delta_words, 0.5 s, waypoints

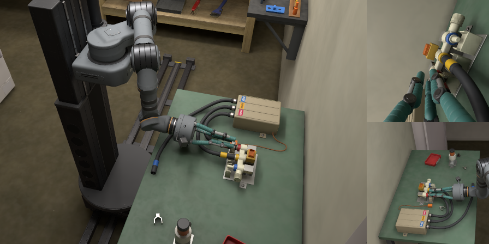R 184 963 809, 97 10 -24, -26 47 -84, 14. Camera 1035, 1 73 68, 100 -2 0

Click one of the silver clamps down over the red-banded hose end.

R right 1 down 8 tipleft 1 close 7
